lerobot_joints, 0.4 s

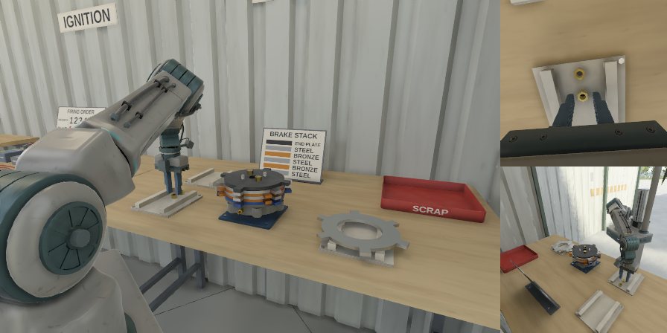R joints -39 66 42 59 -42 68 52, 421 569 37, 0 0 -100, 43 -90 0, 30. Torso joints 511. Base. Camera 89 -332 370, 57 78 -27, 81 -59 -2
{"j1.pos": -38.9, "j2.pos": 66.4, "j3.pos": 42.2, "j4.pos": 59.2, "j5.pos": -41.6, "j6.pos": 67.5, "j7.pos": 51.9, "grip.pos": 27, "t1.pos": 510.6, "forward.pos": 0.0, "left.pos": 0.0, "turn_left.pos": 0.0}

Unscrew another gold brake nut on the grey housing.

{"j1.pos": -32.8, "j2.pos": 56.4, "j3.pos": 40.0, "j4.pos": 64.7, "j5.pos": -34.6, "j6.pos": 69.8, "j7.pos": 78.8, "grip.pos": 27, "t1.pos": 510.5, "forward.pos": 0.0, "left.pos": 0.0, "turn_left.pos": 0.0}
